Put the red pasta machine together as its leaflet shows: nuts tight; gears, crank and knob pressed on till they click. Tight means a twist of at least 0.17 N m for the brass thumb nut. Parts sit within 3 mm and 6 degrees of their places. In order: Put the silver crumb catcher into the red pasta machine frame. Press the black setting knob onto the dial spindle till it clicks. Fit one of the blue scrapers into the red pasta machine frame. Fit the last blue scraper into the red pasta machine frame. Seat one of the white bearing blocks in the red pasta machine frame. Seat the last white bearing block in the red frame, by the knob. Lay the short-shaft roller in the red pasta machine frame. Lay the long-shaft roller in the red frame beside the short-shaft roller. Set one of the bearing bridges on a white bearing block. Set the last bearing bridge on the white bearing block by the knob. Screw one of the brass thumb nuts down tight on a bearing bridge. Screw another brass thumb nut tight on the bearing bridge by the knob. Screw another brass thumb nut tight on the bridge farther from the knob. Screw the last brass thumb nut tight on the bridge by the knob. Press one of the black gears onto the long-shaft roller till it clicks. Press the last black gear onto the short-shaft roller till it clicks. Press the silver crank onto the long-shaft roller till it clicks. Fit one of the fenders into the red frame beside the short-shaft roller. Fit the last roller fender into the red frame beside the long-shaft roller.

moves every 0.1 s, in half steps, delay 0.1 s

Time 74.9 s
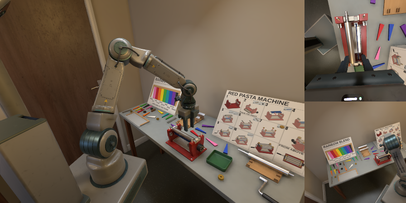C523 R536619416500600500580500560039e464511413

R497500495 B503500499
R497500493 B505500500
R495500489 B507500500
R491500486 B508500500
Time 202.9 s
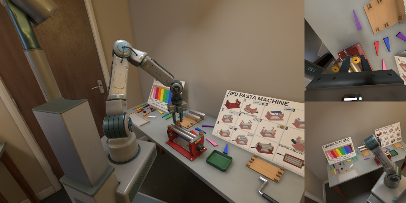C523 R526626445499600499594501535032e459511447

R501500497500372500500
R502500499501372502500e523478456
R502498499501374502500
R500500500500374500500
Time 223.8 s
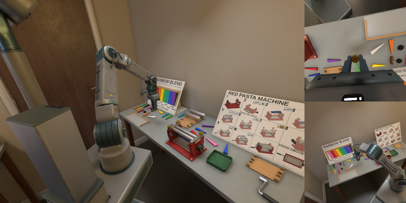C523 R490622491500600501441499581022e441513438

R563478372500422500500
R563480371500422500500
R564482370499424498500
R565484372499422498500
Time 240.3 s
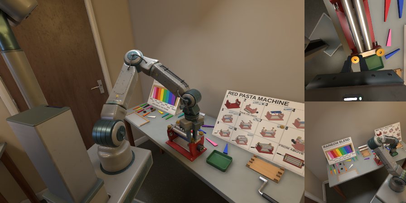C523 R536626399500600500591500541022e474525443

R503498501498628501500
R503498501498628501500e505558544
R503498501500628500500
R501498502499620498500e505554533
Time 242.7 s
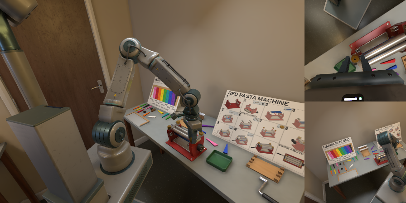C523 R537626399500600500471500596033e475511426

R498500501501372502500e506476446
R500500500501372502500
R500498500500374500500
R500498500502374499500e504484456
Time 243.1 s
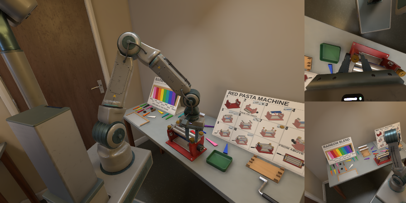C523 R537626399500600500407500537033e476506414

R500500500502372499500
R500500500500372500500
R500500500500374500500
R499500498500374500500
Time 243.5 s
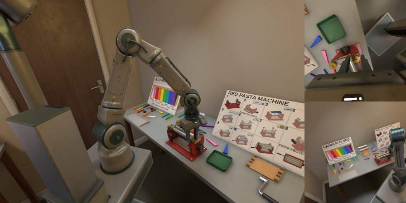C523 R537626399500600500413500450033e477503405

R500500500500382500467e503496474
R500500500500424500500
R501500502502478499500
R501500502502544499500
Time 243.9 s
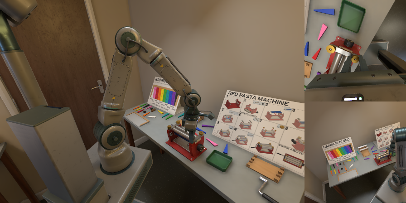C523 R536626399500600499461499408023e478502400

R501500502500592500500
R501500502500616500500
R501500502500622500500e496508537
R501500502500624500500
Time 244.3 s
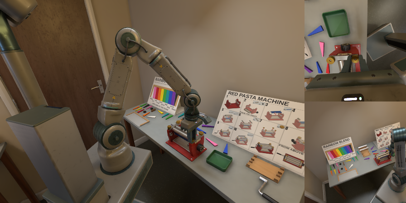C523 R536626399500600500416500447022e477503403

R501498502498622501500
R501498502498622501500e495514545
R501498502500622500500
R501498502500624500500
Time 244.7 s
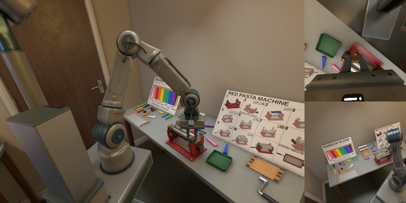C523 R536626399500600500404500529022e476505411

R501498502500624500500e494522554
R501498502500622500500
R501498502500622500500
R501498502500622500500e495534560
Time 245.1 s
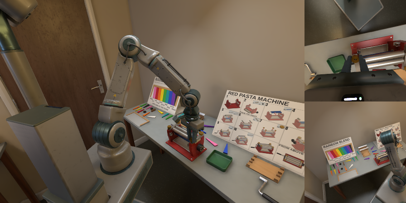C523 R536626399500600500459500591022e475509421

R501498502498622501500
R501498502498620501500
R501498502500620500500
R501498502499622498500e498548561
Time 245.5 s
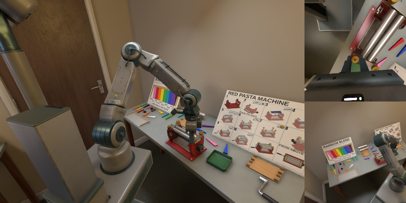C523 R536626399500600500542500591022e474516433

R501498502500622500500
R501498502498622501500
R503498501500622500500e503556552
R503500501500622500500
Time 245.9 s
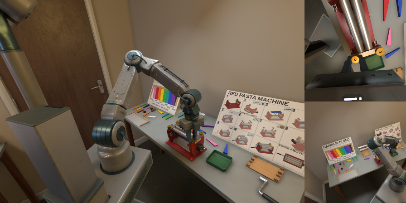C523 R536626399500600500596500528022e474525444

R503500501500622500500
R502500499500622500500e505556538
R501500497500614500500
R500500500498576501500
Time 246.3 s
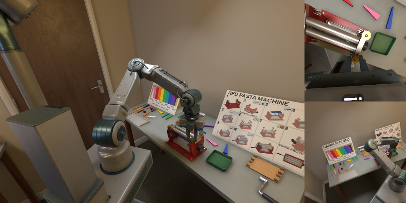C523 R537626399500600500585500447023e475536453

hold
R499502498500506500500
hold
hold
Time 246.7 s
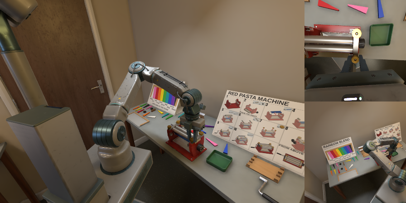C523 R537626399500600500570500429022e475540455

R499502498500530500500
R499502498500554500500
R500502500498544501500e502524514
hold
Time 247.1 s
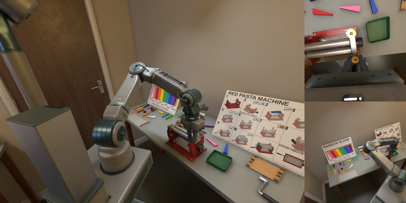C523 R537626399500600500556500417023e475542456

R498500501500504500500
hold
R498500501500502500511
hold
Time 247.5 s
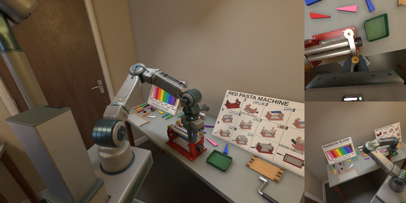C523 R537626399500600500550500413022e475544457

hold
hold
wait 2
R500484500
R499470503500498500500
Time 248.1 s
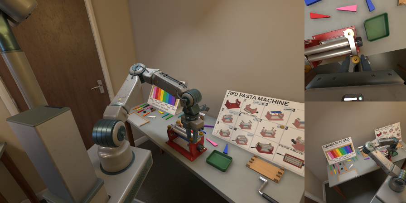C523 R536626399500600500549500413033e475544457

R495464513502494499500
R488470530503488496500
R472470567506476493500e420478514
R456470598510464489506e385476515
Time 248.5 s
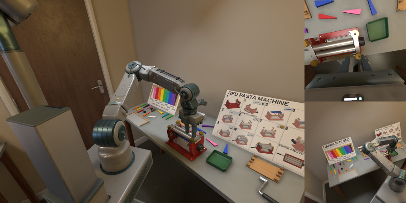C523 R535619403502600501554500416033e470540457

R445478621514456487500e367476510
R442490629514454487500
R440500635515452489500
R440506635516452488500
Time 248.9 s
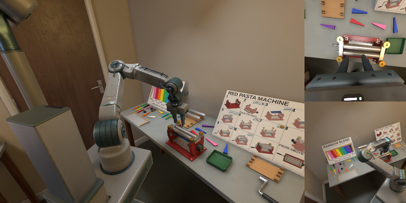C523 R524615428509599511577500436039e446536459

R439508633518452491500e408492484
R439510633519452493500e422496484
R438514636519452493500e437496484
R436514635520452495500e450496484
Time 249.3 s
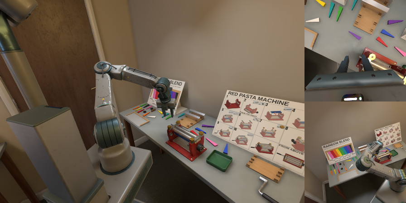C523 R511617455509596526594501466039e426534456

R436516635521452497500e464500490
R437518634521452499500e478504495
R437520632522452500500e490508502
R435522633521452501500e498514510
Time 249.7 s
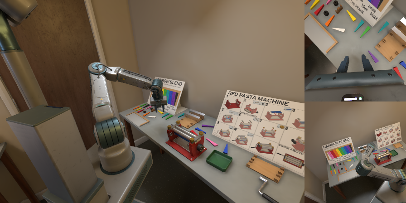C523 R497621483499591540600501499039e417534454

R434524631520452504500e509522518
R434526631520452506500e516528524
R435528628521452508500e523536529
R435530628520452508500e530542535
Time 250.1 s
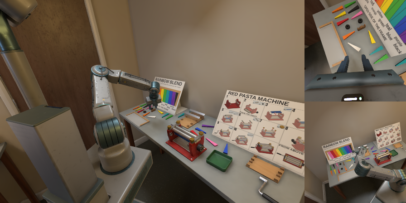C523 R483625509481585549594502533039e417538456

R436536626518452509500e537552540
R437540623517454512500e544560541
R439548618517456512500e549572543
R443554609515458513500e553580541
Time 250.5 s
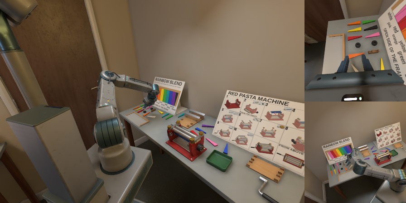C523 R468633534459577549578502562039e424549464

R456554585511468510500
R474550557508478507500
R489532528504490505500
R501514511
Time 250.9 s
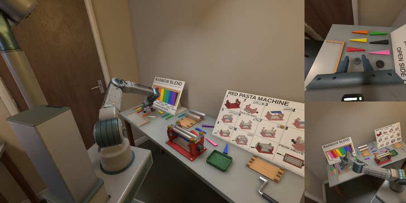C523 R460642549446572544564502577039e433563471

hold
hold
R502502499
hold
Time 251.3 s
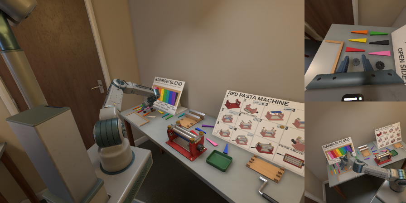C523 R460644551444571543563502578039e434565472

hold
R500500500
R500502500
R502508499
R504516498
R504528498
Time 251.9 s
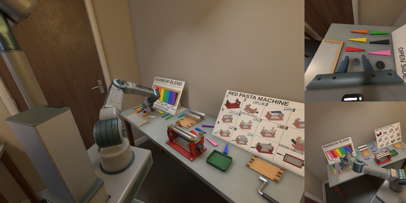C523 R460645551445571544563502577039e435565472

R502536499e503526505
R502534499e501528506
R502522499e503520505
R502510499e501508502
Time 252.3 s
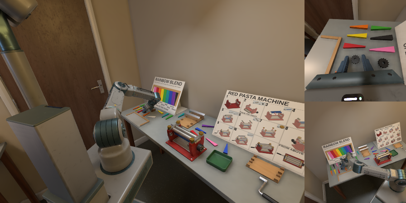C523 R460652550444571543563502578039e435570473

R500504500e502498499
hold
R502502499
hold
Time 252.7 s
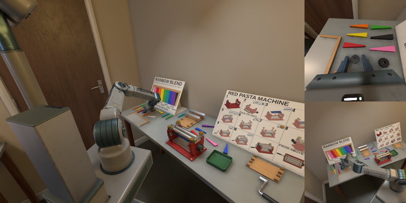C523 R460652550444571544563502578039e436570473

hold
R502500499
R502498499500500500461
hold
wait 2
